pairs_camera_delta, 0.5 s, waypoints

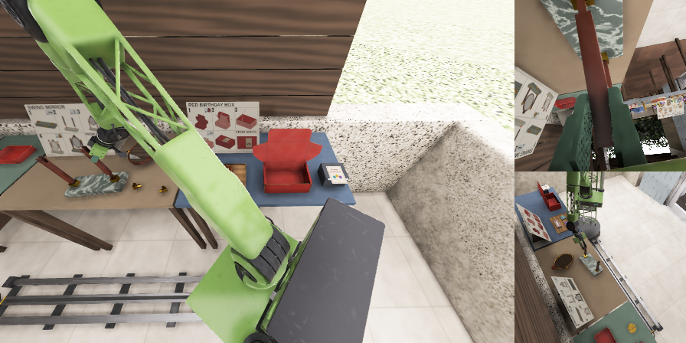R -753 -56 796, -73 52 44, 15 75 -64, 18. Base. Camera 758, 0 -65 -76

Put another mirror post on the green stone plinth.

position x=+0 y=+3 z=+3 rotation rx=-0.1 ry=+0.0 rz=-0.1 grip=-18 | base forward=+0 left=+0 turn_left=+0.0
